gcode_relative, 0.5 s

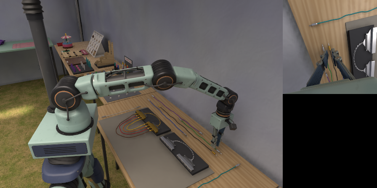R 696 69 72, -2 0 -100, -90 -43 2, 16. Base. Camera 254 -689 791, 7 88 -47, 100 -8 -1

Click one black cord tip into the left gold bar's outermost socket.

G91 G1 X8.3 Y-5.4 Z-1.8 A-0.1 B0.1 C-2.4 S16.1
